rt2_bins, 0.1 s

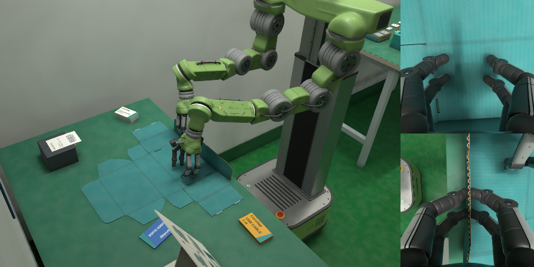R 582 -47 860, 13 36 -92, 99 4 16, 0, tips 18 -4 145, 18 8 145, -18 7 145, -18 -5 144. L 692 71 825, 30 -2 -95, -6 -100 0, 55, tips 18 35 147, 18 -35 147, -18 -36 147, -18 35 147. Base. Camera 1249 984 1830, -45 -65 -62, -83 56 1

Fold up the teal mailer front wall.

0 128 128 128 128 128 128 255 128 128 128 128 128 128 128 128 128 128 128 128 128 128 137 128 128 129 144 128 128 128 128 128 128 128 128 128 128 128 128 128 128 128
